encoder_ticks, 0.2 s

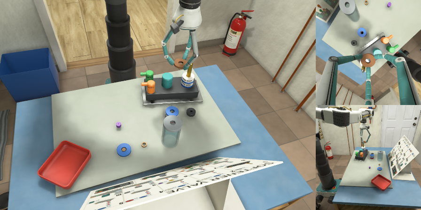R joints 80 7 -86 77 -101 91 57, 496 132 994, 0 0 -100, -98 -21 0, 42, tips 0 -28 198, 23 14 199, -24 14 199. Torso joints 463. Base. Camera 1054 -147 1484, -61 23 -76, 30 95 5
2960,2122,1074,2920,904,3080,2701,42,0,-28,198,23,14,199,-24,14,199,463,0,0,2048

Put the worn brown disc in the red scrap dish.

2949,2210,1072,2952,897,3069,2726,27,0,-19,197,10,7,196,-11,7,195,463,0,0,2048
